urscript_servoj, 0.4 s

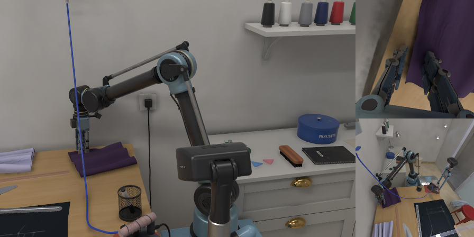R joints -45 21 116 2 88 -58, 740 490 831, -2 5 -100, -97 -22 1, 36. Camera -948 436 1636, 90 -21 -37, -22 -97 1
servoj([-0.7774, 0.3737, 2.0178, 0.0375, 1.5388, -1.0205])
rq_move(179)

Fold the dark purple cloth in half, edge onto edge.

servoj([-0.7789, 0.3800, 2.0296, 0.0386, 1.5386, -1.0189])
